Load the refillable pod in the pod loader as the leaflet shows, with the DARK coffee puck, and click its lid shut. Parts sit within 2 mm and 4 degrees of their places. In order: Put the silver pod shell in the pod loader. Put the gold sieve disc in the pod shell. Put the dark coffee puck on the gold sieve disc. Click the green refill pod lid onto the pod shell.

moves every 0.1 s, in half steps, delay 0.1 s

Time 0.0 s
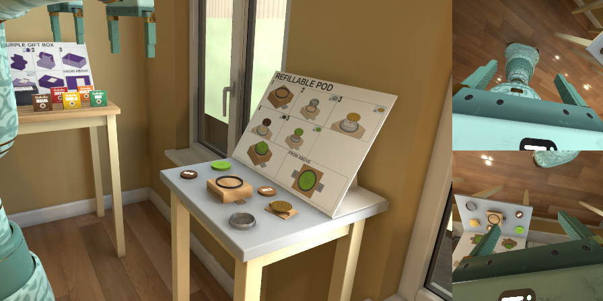C520 R445521463501600500419500559110e454484393 L383520527500600500580500441110e321457564

hold
B502496503
B508486510
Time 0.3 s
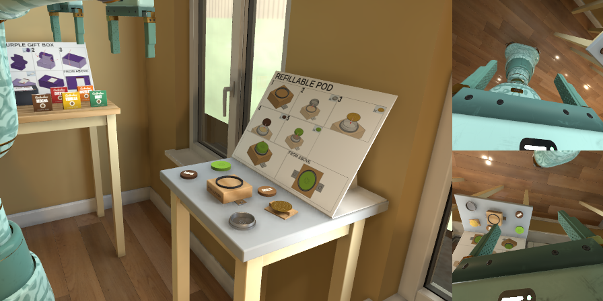C520 R445521463501600500419500559110e454484393 L383520527500600500580499441110e321457564

R503500500 L503500500 B515475518
B520466524
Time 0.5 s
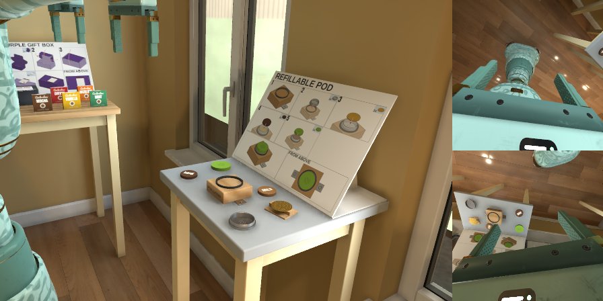C520 R448520465501600500418501558110e457484394 L384520527501600500582499442110e323457564

B522463527
B521465526
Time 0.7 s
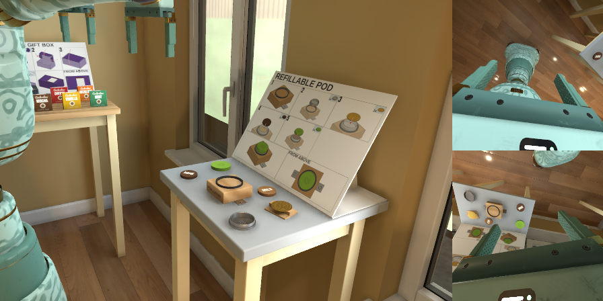C520 R458521468501600500416500555110e467484397 L392520529500600500584499445110e327457563

B516474519
B508486510
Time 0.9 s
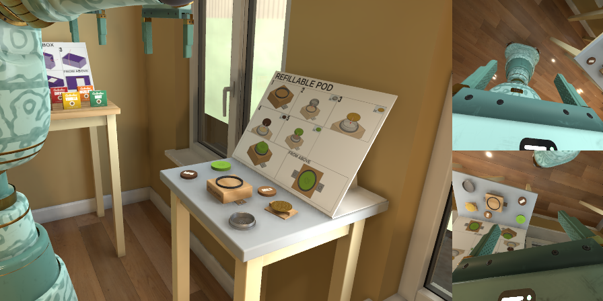C520 R466521472500600500414500552110e478484402 L398520530500600500585500448110e332457562

hold
hold
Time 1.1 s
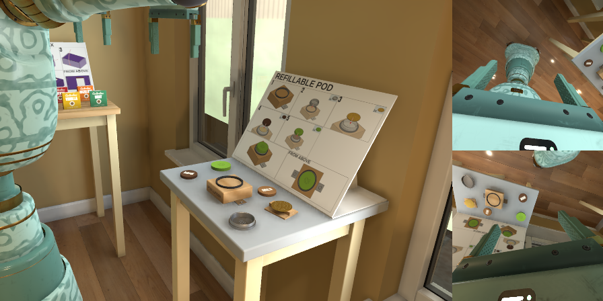C520 R468521473500600500414500551110e482484404 L399520531500600500586500449110e334457561

hold
hold
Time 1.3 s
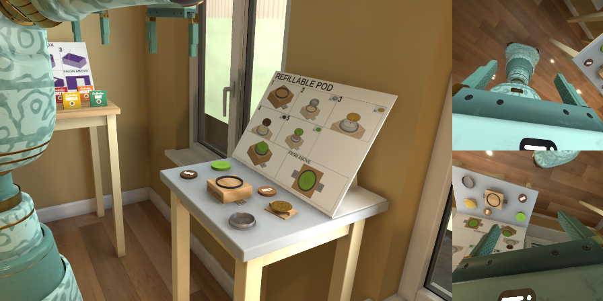C520 R467520473501600500414500551110e483484404 L398520530501600500586499449110e334457561

R511508491500498500460
R517516475500498500460
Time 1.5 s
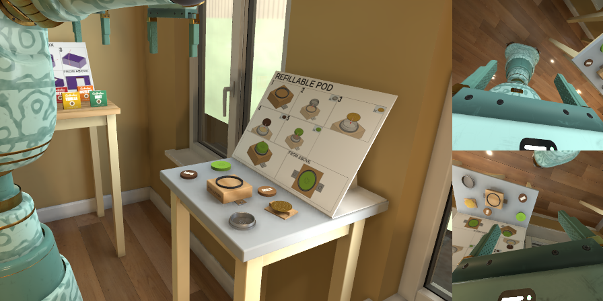C520 R468521473500600500414500551110e483484404 L399520530500600500586500449110e334457561

R531532455500498500470
R544544440500498500500
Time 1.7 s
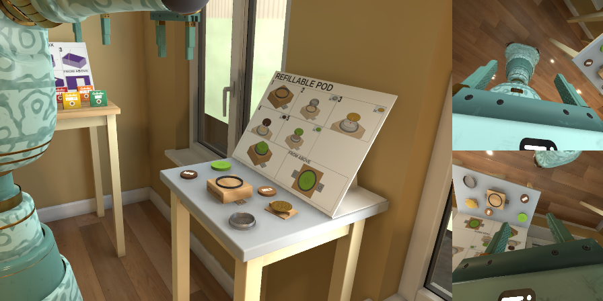C520 R470523470500600500413500550070e482487402 L398520530500600500586499449110e334457561

R556554429500496500500e455574430
R558558423e445562426
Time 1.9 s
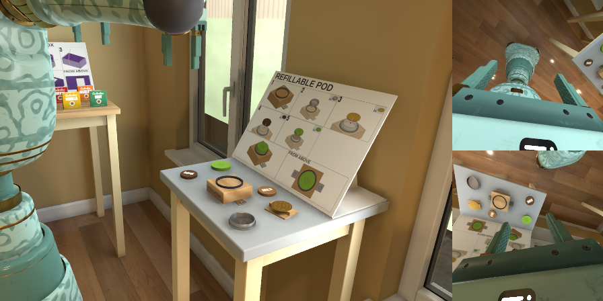C520 R475528463500600501413500549069e479495396 L398520530501600500586499449110e334457561

R558558420498498499500e441546431
R561558420498498499500e442540442
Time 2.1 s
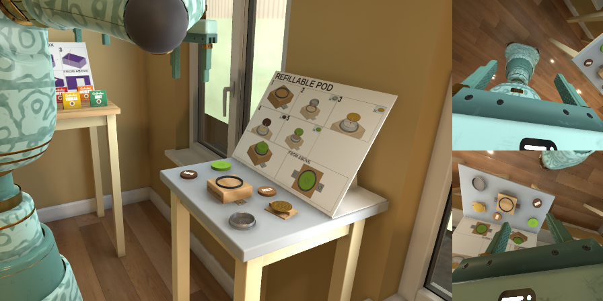C520 R481535455500600501412499548069e473501388 L399520530500600500586499449110e334457561

R562558422498498499500e444534449
R561560420498498499500e446540459
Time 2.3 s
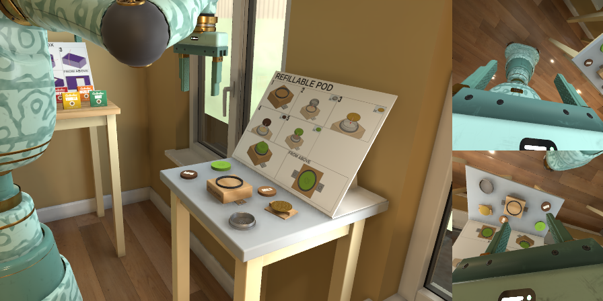C520 R487541447499600501412499548069e467506382 L398520530501600500586499449110e334457561

R561558420500498497500e451550474
R562558422500496497500e456558486
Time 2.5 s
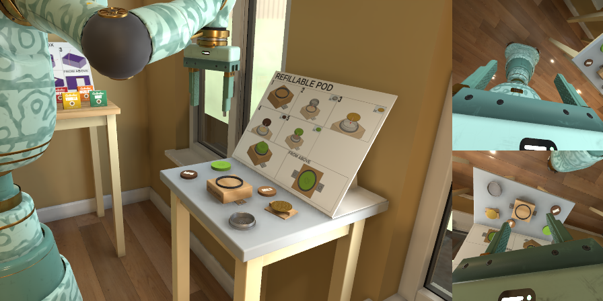C520 R494547439499600501412499547069e461510378 L398520530500600500586499449110e334457561

R560562425e463564500
R557568428498498499500
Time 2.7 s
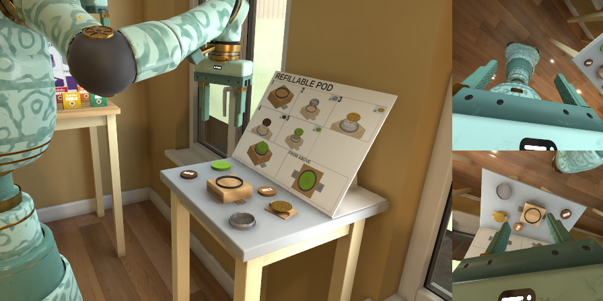C520 R500553430500600501411499546069e457516376 L398520530501600500586499449110e334457561

R550578435498498499500e474554509
R543588444498496499500e475552513
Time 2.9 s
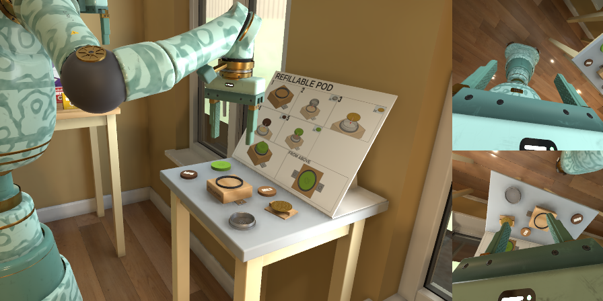C520 R506560423499600501411499545069e453522376 L398520530501600500586499449110e334457561

R531600461e478548516
R522604474500498497500e481538513
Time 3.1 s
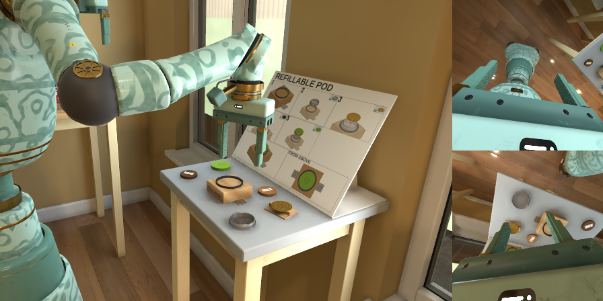C520 R510570418499600500410499544069e451527378 L398520530501600500586499449110e334457561

R513598485500496497500e485528511
R505586494e489518506
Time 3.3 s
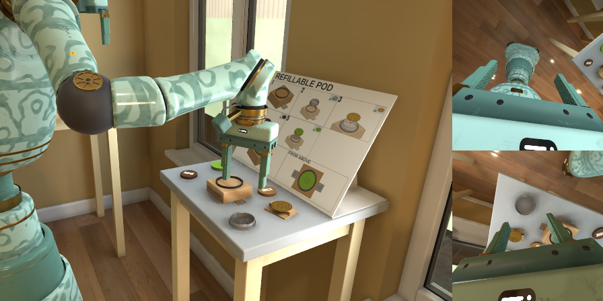C520 R511581415499600500410499544069e449531379 L398520530501600500586499449110e334457561

R501562498e496504502
R500540500500498497500e497502500
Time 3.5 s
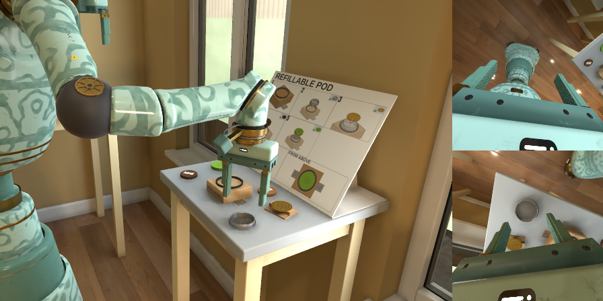C520 R512590415499600500409499542069e448533380 L398520530501600500586499449110e334457561

R500518500
hold
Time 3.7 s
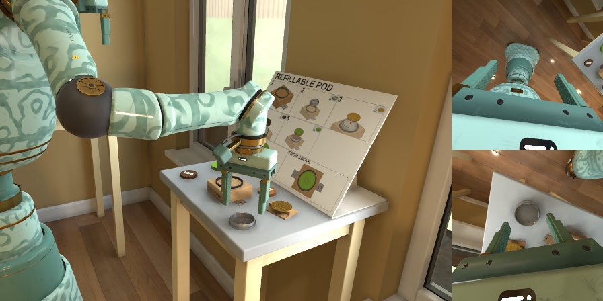C520 R512593415499600500409499542069e448533380 L398520530500600500586499449110e334457561

hold
hold
hold
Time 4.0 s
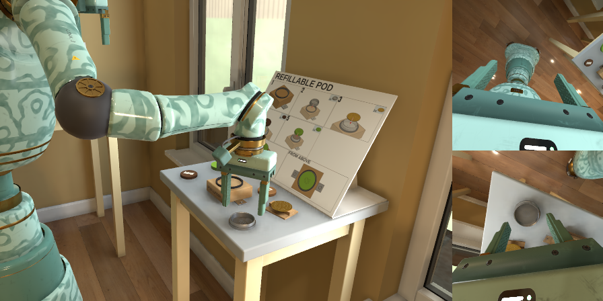C520 R512593415500600500409500542069e448533380 L398520530500600500586500449110e334457561

R500508497
R500518494
R500524494
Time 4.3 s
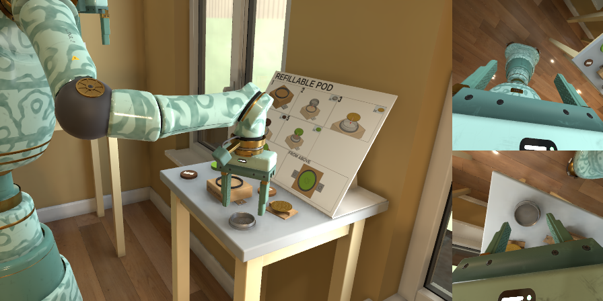C520 R512594415500600500409500542069e448534380 L398520530500600500586500449110e334457561

R498522496
R498518499
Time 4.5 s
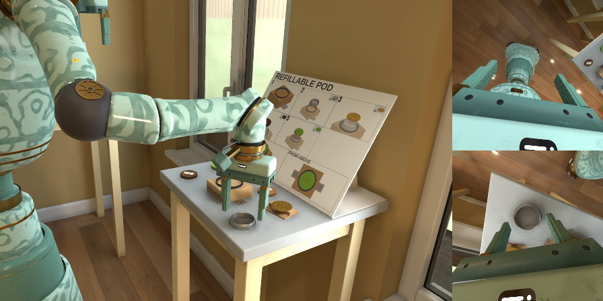C520 R512596414500600500409500542069e447535381 L398520530500600500586500449110e334457561

R500512500
R500506500
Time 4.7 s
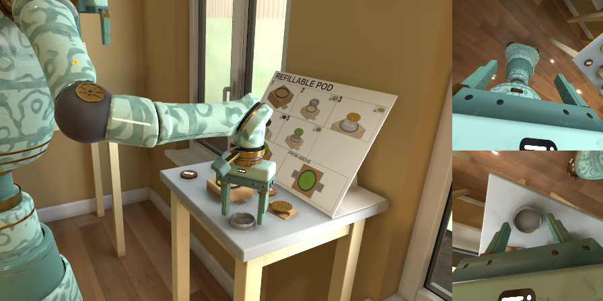C520 R511598414500600500409500542069e447535381 L398520530500600500586500449110e334457561

hold
hold
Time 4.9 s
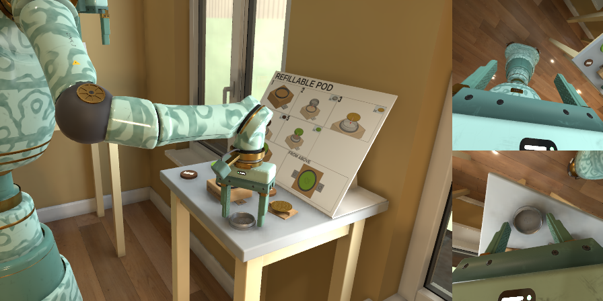C520 R512599414500600500409500542069e447536382 L398520530500600500586500449110e334457561

hold
R500500500500500500480
hold
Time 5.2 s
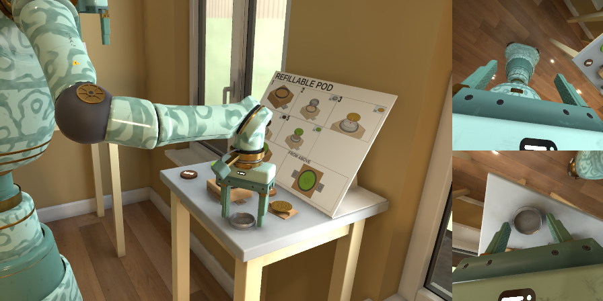C520 R512599414500600500409500542069e447536382 L398520530500600500586500449110e334457561

hold
hold
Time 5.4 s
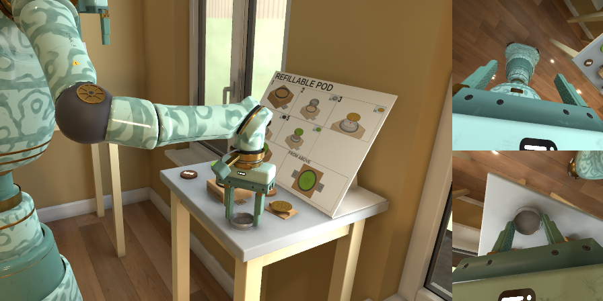C520 R512599414500600500409500542052e447536382 L398520530500600500586500449110e334457561

hold
R498498499500500500496
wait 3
R500484500e500498497
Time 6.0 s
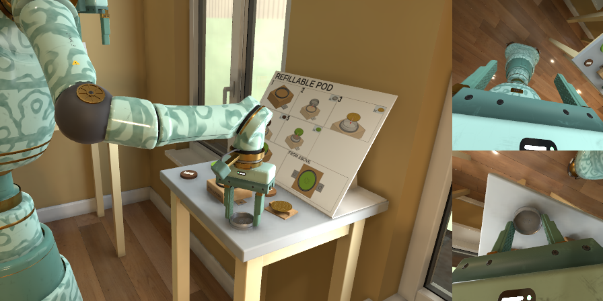C520 R511599414500600500409500542052e447536381 L398520530500600500586500449110e334457561

R499464502e502490491
R499436507e509474484
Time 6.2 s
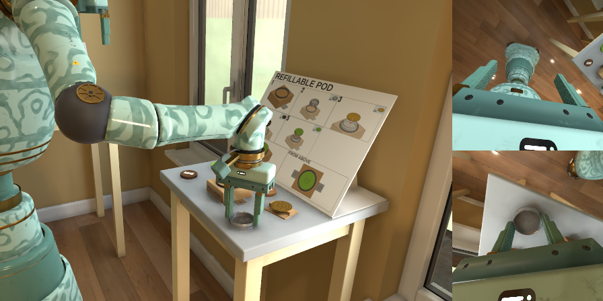C520 R511598414500600500409500542052e447536381 L399520530500600500586500449110e334457561

R496420520e517462483
R490434555e530464496
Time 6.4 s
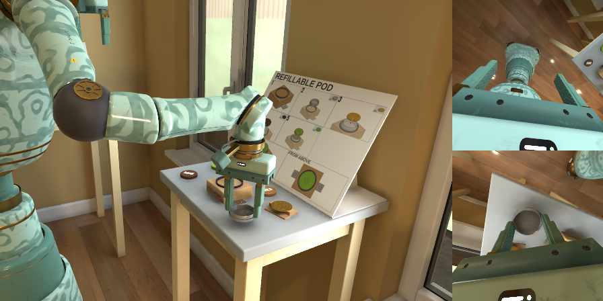C520 R511592414500600500409500542052e448533380 L399520530500600500586500449110e334457561

R482462588e542472512
R478484608e550478525
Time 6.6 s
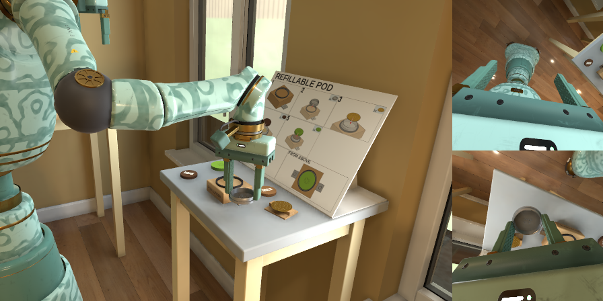C520 R511585419500600500409500542052e450530379 L398520530500600500586500449110e334457561

R480492609e559466527
R484498589e578406520
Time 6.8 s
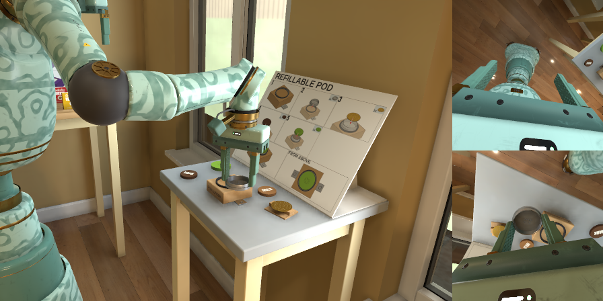C520 R509583430500600499409500542052e455527381 L398520530500600500586500449110e334457561

R487504568e584372522
R487510552e571388534
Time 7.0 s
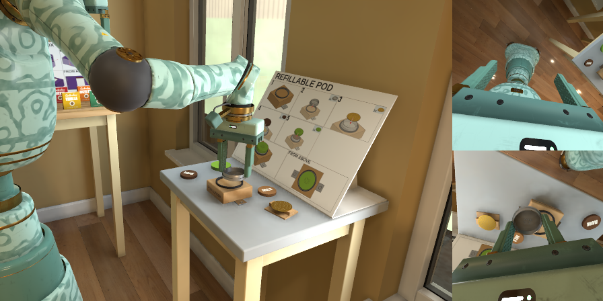C520 R507583440500600499409501542052e463519383 L399520530500600500586500449110e334457561

R490518536502500501500e548428536
R496520520e529460528
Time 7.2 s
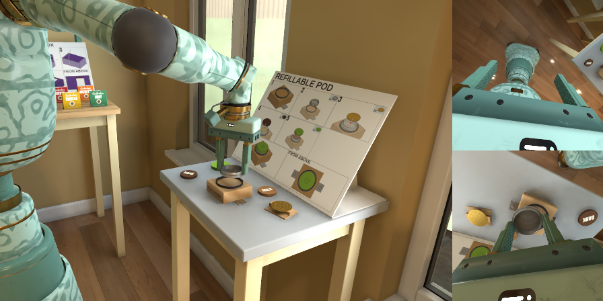C520 R506584446500600499409500541052e471506386 L398520530500600500586500449110e334457561

R499514507e514480515
Re502496501
